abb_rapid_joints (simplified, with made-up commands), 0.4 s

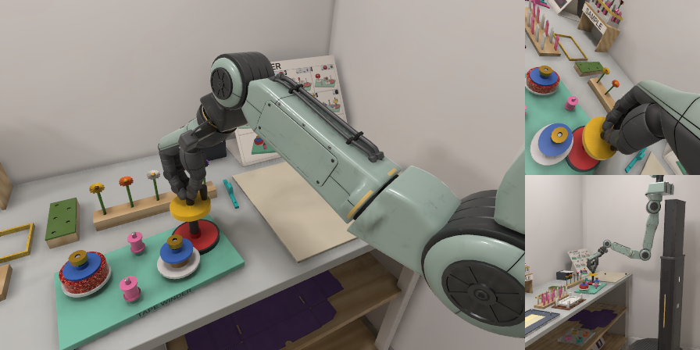R joints -33 3 109 5 -74 -8, 482 309 141, 1 1 -100, 75 67 1, 0, tips 19 51 147, 30 63 149, 8 64 149, -14 49 75. Torso joints 816. Base. Camera -12 271 483, 82 -18 -54, -21 -98 0
MoveAbsJ [-33.4,2.7,108.9,5.3,-74.4,-8.0], v10, fine, tool0;
g_MoveTo 0.0;
Set_thumb [19.1,50.8,146.6];
Set_index [29.9,63.2,149.0];
Set_middle [7.8,63.6,148.7];
Set_ring [-13.6,48.7,74.9];
Set_torso [816.4];
Set_base [0.0,0.0,0.0];

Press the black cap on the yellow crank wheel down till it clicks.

MoveAbsJ [-33.3,2.8,109.2,5.4,-75.0,-8.0], v10, fine, tool0;
Set_thumb [20.5,51.8,146.8];
Set_index [29.6,61.8,148.5];
Set_middle [7.7,61.8,148.6];
Set_ring [-13.6,48.7,75.0];
Set_torso [815.0];
